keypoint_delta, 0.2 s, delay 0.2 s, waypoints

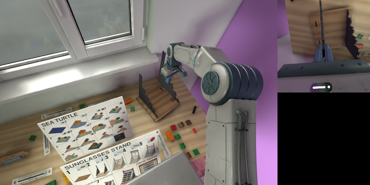R 181 639 498, 2 100 0, -84 2 -54, 6. Base. Head 63 57. Camera 871, 0 84 54, 100 0 0

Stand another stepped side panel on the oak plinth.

R515580539496500499504500505 B500500501 E497500
